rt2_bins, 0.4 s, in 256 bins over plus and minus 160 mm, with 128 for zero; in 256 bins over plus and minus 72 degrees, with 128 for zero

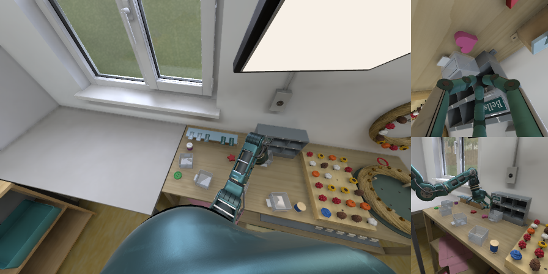R 411 -443 98, 46 -54 -70, 78 -13 61, 14, tips 0 -16 152, 13 8 152, -13 8 152. Base. Camera 101 -25 765, 59 -21 -78, -33 -94 0

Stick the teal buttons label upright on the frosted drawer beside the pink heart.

0 162 176 136 111 111 93 231 128 128 128 128 128 128 128 128 128 128 128 128
